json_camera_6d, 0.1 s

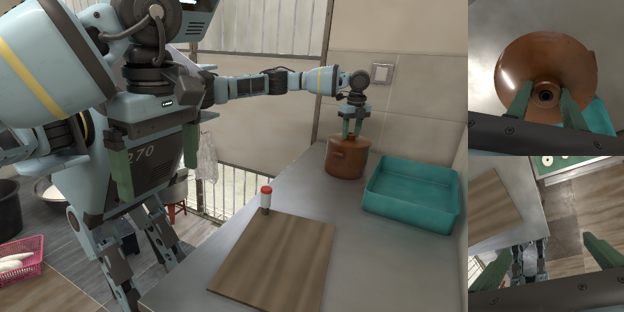R -104 27 423, -1 92 40, -58 32 -75, 110. L 456 -84 1153, 0 92 40, 97 -9 22, 41. Base. Camera 540, 1 -92 -40
{"right": {"position": [-0.104, 0.027, 0.423], "rotation": [0.817, 0.233, -0.527, -0.576, 0.321, -0.752], "gripper": 0.110}, "left": {"position": [0.456, -0.084, 1.153], "rotation": [-0.243, -0.390, 0.888, 0.970, -0.093, 0.224], "gripper": 0.041}, "base": [0.000, 0.000, 0.000]}

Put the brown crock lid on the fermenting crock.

{"right": {"position": [-0.104, 0.027, 0.423], "rotation": [0.817, 0.233, -0.527, -0.576, 0.321, -0.752], "gripper": 0.110}, "left": {"position": [0.456, -0.083, 1.154], "rotation": [-0.242, -0.392, 0.888, 0.970, -0.093, 0.224], "gripper": 0.055}, "base": [0.000, 0.000, 0.000]}
